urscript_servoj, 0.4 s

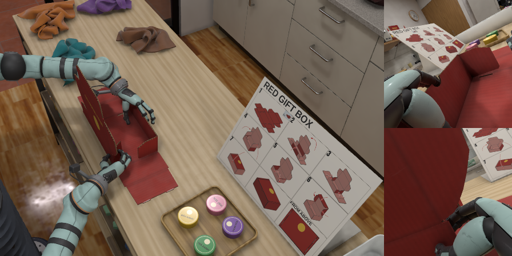R joints 22 46 -37 112 6 -22 129, 507 -100 897, 29 92 -28, 96 -29 5, 23, tips 10 26 102, 17 58 104, 4 65 104. L joints 67 24 -47 48 124 -52 -30, 636 1 879, -5 -48 -88, -58 73 -36, 73, tips 13 2 103, 18 -79 106, 4 -90 105. Torso joints 235. Base. Camera 306 -921 1897, 34 59 -74, 87 -50 0
servoj([0.3921, 0.7954, -0.6469, 1.9568, 0.1028, -0.3831, 2.2440]) # right
rq_move(184) # right
set_thumb([0.010, 0.026, 0.102]) # right
set_index([0.017, 0.058, 0.104]) # right
set_middle([0.004, 0.065, 0.104]) # right
servoj([1.1742, 0.4270, -0.8259, 0.8423, 2.1692, -0.9157, -0.5180]) # left
rq_move(23) # left
set_thumb([0.013, 0.002, 0.103]) # left
set_index([0.018, -0.079, 0.106]) # left
set_middle([0.004, -0.090, 0.105]) # left
set_torso([0.235])
set_base([0.000, 0.000, 0.0000])

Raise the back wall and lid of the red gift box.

servoj([0.4815, 0.8335, -0.7270, 1.9053, 0.1631, -0.2816, 2.2319]) # right
rq_move(215) # right
set_thumb([0.011, 0.031, 0.102]) # right
set_index([0.017, 0.055, 0.104]) # right
set_middle([0.004, 0.062, 0.104]) # right
servoj([1.1529, 0.4074, -0.8043, 0.8202, 2.1799, -0.9129, -0.5765]) # left
rq_move(12) # left
set_thumb([0.007, 0.005, 0.102]) # left
set_index([0.018, -0.078, 0.106]) # left
set_base([0.000, 0.000, -0.0001])
